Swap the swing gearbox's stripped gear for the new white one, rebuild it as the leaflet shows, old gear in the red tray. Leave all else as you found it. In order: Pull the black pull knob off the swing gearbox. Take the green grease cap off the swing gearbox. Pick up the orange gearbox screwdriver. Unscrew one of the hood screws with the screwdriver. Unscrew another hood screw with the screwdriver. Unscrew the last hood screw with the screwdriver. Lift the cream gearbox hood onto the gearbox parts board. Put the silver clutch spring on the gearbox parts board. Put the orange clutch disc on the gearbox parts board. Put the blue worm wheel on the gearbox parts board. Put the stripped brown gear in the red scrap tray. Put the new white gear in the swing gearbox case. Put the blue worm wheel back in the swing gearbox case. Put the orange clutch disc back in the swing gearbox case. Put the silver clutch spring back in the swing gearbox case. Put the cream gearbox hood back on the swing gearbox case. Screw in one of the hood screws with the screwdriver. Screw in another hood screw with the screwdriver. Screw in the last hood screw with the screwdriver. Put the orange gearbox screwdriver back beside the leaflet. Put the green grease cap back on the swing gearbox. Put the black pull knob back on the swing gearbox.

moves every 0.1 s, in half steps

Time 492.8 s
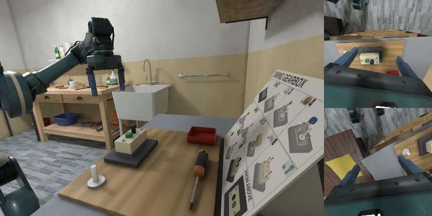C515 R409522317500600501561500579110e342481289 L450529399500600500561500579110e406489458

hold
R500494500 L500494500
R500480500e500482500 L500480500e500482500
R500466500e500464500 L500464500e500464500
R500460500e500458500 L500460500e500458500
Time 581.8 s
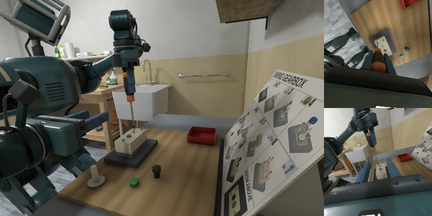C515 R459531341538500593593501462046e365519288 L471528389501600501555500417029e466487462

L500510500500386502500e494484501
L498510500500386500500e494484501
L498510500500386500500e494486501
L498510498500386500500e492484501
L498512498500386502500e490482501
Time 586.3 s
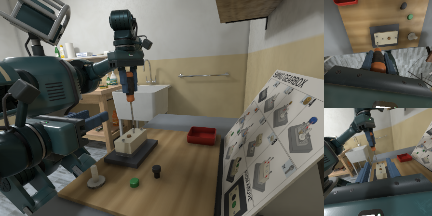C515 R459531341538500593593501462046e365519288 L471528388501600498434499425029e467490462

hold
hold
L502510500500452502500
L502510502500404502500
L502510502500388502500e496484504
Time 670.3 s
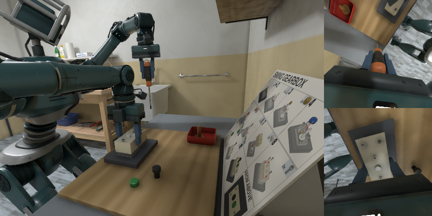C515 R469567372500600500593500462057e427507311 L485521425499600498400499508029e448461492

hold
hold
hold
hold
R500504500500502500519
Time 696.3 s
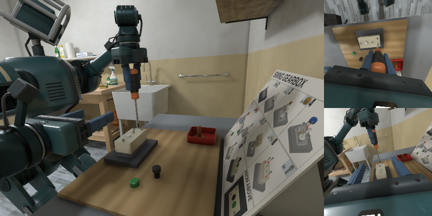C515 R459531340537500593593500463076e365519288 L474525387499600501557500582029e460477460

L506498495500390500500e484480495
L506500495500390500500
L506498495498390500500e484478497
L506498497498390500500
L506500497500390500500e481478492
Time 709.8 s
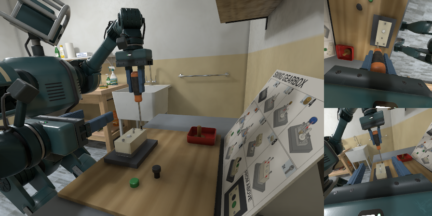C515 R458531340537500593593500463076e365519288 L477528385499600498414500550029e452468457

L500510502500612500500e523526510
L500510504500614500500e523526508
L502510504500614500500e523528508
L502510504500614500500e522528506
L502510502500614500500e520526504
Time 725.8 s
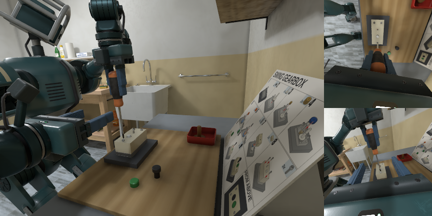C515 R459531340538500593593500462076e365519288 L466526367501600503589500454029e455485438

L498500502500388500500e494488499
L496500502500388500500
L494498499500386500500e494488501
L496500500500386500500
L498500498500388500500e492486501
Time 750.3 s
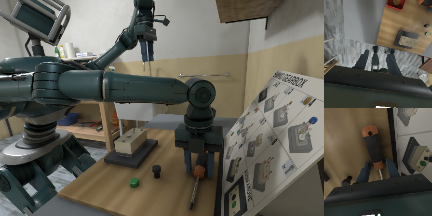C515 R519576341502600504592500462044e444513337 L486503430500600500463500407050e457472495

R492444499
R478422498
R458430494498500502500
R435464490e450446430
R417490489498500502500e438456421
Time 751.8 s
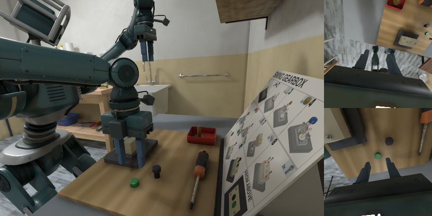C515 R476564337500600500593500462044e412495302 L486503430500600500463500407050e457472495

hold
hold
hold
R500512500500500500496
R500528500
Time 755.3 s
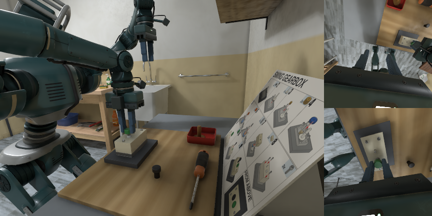C515 R469557373500600499593500462023e424486316 L486503430500600500463500407050e457472495

hold
R500500500
hold
hold
R500506500500498500500
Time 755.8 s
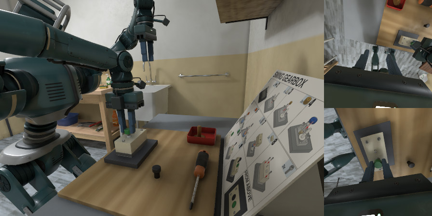C515 R469558373500600499593500462023e424486316 L486503430500600500463500407050e457472495

R500512502
R500514502
R500514500502500500500
R500510500
hold
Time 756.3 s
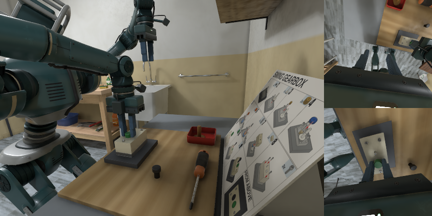C515 R469561373500600500593500463023e425488316 L486503430500600500463500407050e457472495

R500500500
hold
hold
R500504500e502494504
R500508500
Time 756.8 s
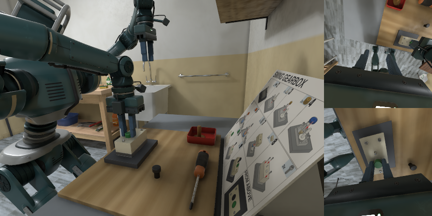C515 R469561373500600500593500463023e425487316 L486503430500600500463500407050e457472495

R500510500
R500512500
R500514500
R500510500
R500502500
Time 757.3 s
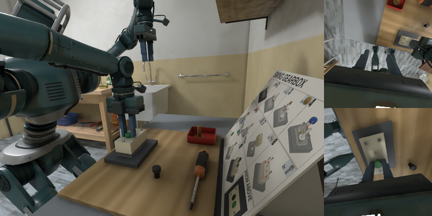C515 R469561373500600500593500463023e425487316 L486503430500600500463500407050e457472495

R500496500
R500494500
hold
hold
R500494500500500500517
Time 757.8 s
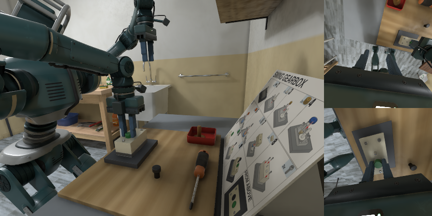C515 R469561373499600500593500463023e425487316 L486503430500600500463500407050e457472495

hold
hold
hold
R500498500
R500484498
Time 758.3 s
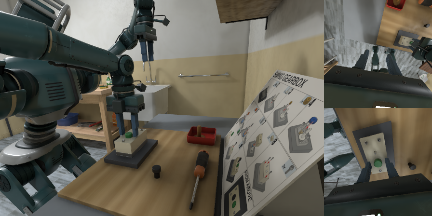C515 R469560373499600500593500463040e425487316 L486503430500600500463500407050e457472495

R505470492
R520476472
R538488451
R550498434
R557500425
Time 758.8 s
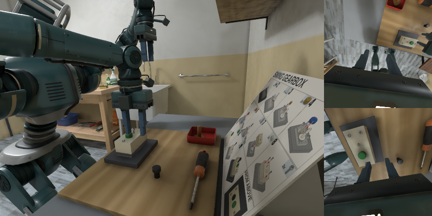C515 R478555361499600500593501463040e422488313 L486503430500600500463500407050e457472495

R559502423
R556502426
R548514436e508512503
R538526449
R522536472
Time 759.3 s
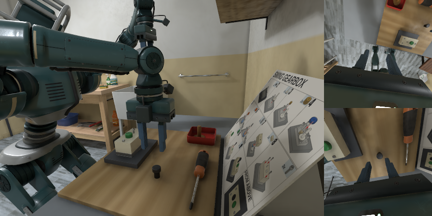C515 R491559343499600500593501463040e424493313 L486503430500600500463500407050e457472495

R507538491
R500524500
R500508502
hold
hold
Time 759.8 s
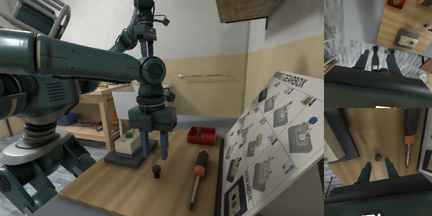C515 R491564343499600500593501463040e425495312 L486503430500600500463500407050e457472495

R500500500
hold
hold
R500522500
R500542500
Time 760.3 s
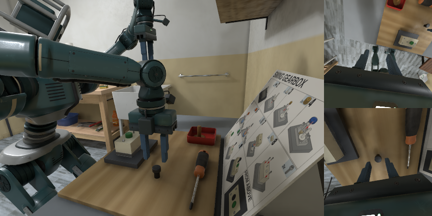C515 R491567343499600500593501463040e425496312 L486503430500600500463500407050e457472495

R500550500
R500546500
R500528500
R500508500
R500500500500500498500
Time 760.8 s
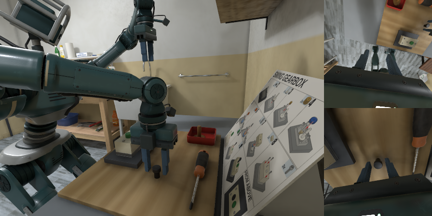C515 R491575343499600500593500463040e426500312 L486503430500600500463500407050e457472495

hold
hold
R500500500500500500460
hold
hold
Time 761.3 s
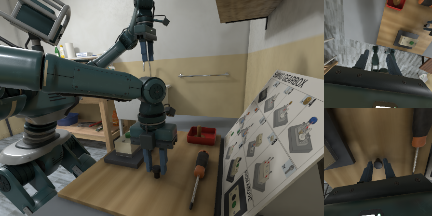C515 R491575343500600500593500463026e426500312 L486503430500600500463500407050e457472495

hold
hold
hold
R500496500
R500480500
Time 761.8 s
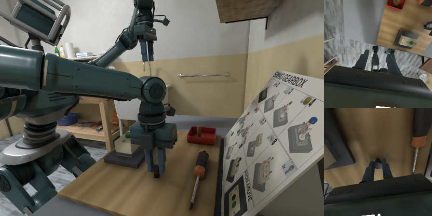C515 R491574343500600500593500463022e426500312 L486503430500600500463500407050e457472495

R500458500
R500432502
R495414508
R484416529e489454509
R471436554
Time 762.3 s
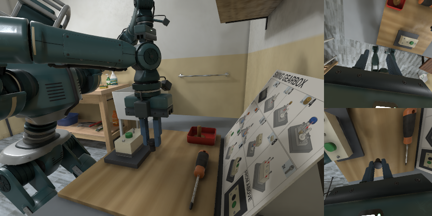C515 R488554348500600500593500463022e423492313 L486503430500600500463500407050e457472495

R460464575
R455488586500500502500
R452500590
R452502590
R457500581
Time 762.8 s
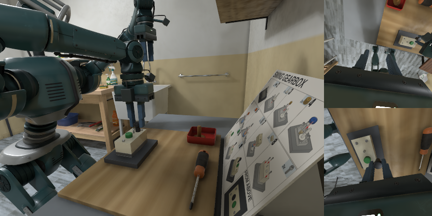C515 R476552371500600499593500463022e425486318 L486503430500600500463500407050e457472495

R464500565
R476508542e508488519
R488512523
R495508510
R498504504
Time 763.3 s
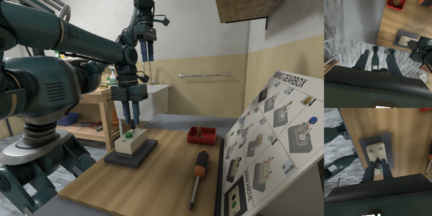C515 R471553380500600499593500463022e427483322 L486503430500600500463500407050e457472495

hold
hold
hold
R500506500
R500512500
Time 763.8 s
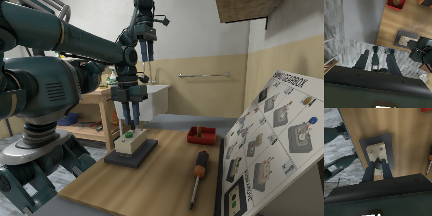C515 R471554380500600499593500463022e427484322 L486503430500600500463500407050e457472495

R500516500
R500514500
hold
R500502500
hold
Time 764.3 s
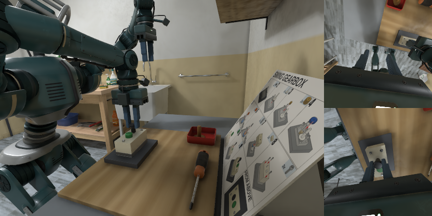C515 R472556380500600499593500463022e428485322 L486503430500600500463500407050e457472495

hold
R500510500
R500518500
R500516500
R500520500 L502500500
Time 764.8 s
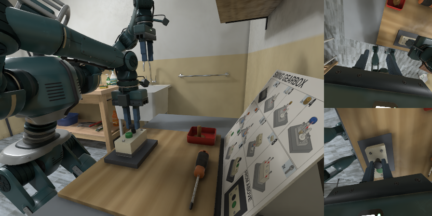C515 R472557380500600499593499463022e429485322 L486503430500600500463500407050e457472495

hold
R498516500
R498508500
R498498500
R498496500
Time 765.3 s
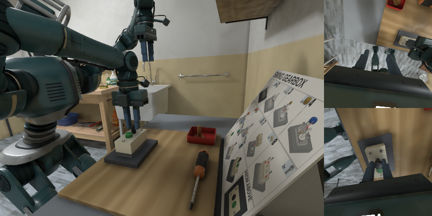C515 R472557380500600499593500463022e428485322 L486503430500600500463500407050e457472495

hold
hold
hold
R498496502500500500538
hold
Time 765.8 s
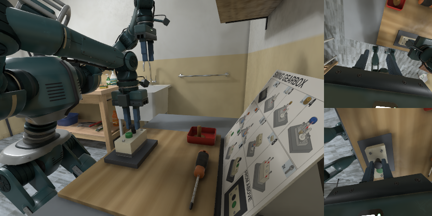C515 R471557380500600499593499463027e428485322 L486503430500600500463500407050e457472495

hold
hold
hold
hold
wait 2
R500498500
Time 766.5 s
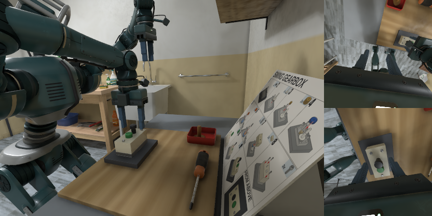C515 R471557380500600499593500463060e428485322 L486503430500600500463500407050e457472495

R500484500
R500468498
R491448491
R478438480
R459444466
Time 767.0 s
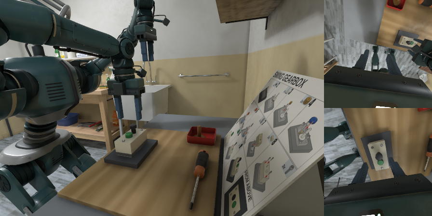C515 R469546378500600500593499463060e424481320 L486503430500600500463500407050e457472495

R442458455500500502500e442482455
R438466451e436488450
R440470453e440496455
R455478462
R470486475
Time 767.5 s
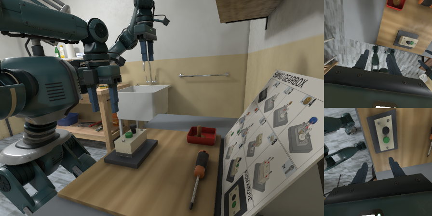C515 R454537366500600500593500463060e408479308 L486503430500600500463500407050e457472495

R485492489
hold
R500500500
hold
hold
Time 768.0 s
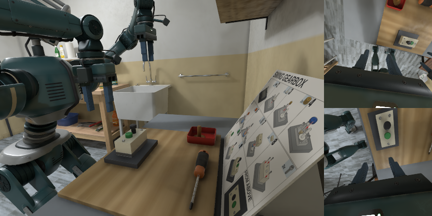C515 R452536365500600500593500463060e406479306 L486503430500600500463500407050e457472495

hold
hold
hold
hold
hold
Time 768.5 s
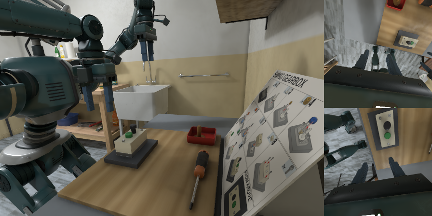C515 R452536365500600499593500463060e406479306 L486503430500600500463500407050e457472495

done
